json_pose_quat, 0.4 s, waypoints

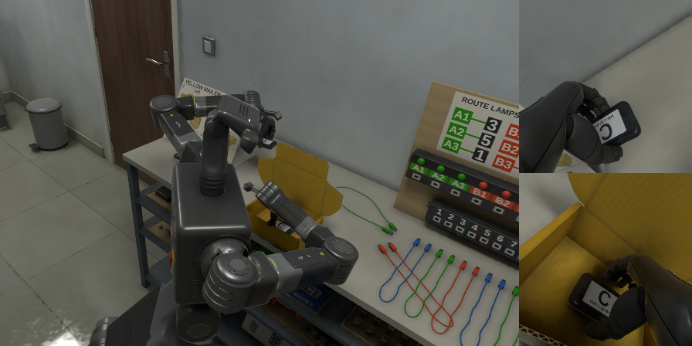R 285 255 870, 1 1 -100, 76 65 1, 75, tips 15 2 124, 21 89 125, 4 95 125, -12 90 122, -27 90 109. L 294 593 1022, 1 0 -100, -67 -75 -1, 52, tips 14 -8 124, 21 -75 125, 5 -76 125, -13 -77 122, -27 -72 109. Base. Camera -75 -810 1805, 21 81 -54, 98 -20 7
{"right": {"position": [0.285, 0.255, 0.870], "rotation": [0.004, 0.420, 0.908, 0.005], "gripper": 0.075, "thumb": [0.015, 0.002, 0.124], "index": [0.021, 0.089, 0.125], "middle": [0.004, 0.095, 0.125], "ring": [-0.012, 0.090, 0.122], "little": [-0.027, 0.090, 0.109]}, "left": {"position": [0.294, 0.593, 1.022], "rotation": [0.004, -0.934, 0.357, -0.003], "gripper": 0.052, "thumb": [0.014, -0.008, 0.124], "index": [0.021, -0.075, 0.125], "middle": [0.005, -0.076, 0.125], "ring": [-0.013, -0.077, 0.122], "little": [-0.027, -0.072, 0.109]}, "base": [0.000, 0.000, 0.000]}

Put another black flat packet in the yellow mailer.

{"right": {"position": [0.283, 0.244, 0.938], "rotation": [0.004, 0.419, 0.908, 0.006], "gripper": 0.071, "thumb": [0.015, 0.004, 0.124], "middle": [0.004, 0.090, 0.125], "little": [-0.027, 0.092, 0.108]}, "left": {"gripper": 0.038, "thumb": [0.016, -0.035, 0.120], "index": [0.020, -0.061, 0.122], "middle": [0.004, -0.069, 0.123], "ring": [-0.013, -0.074, 0.121]}, "base": [0.000, 0.000, -0.001]}
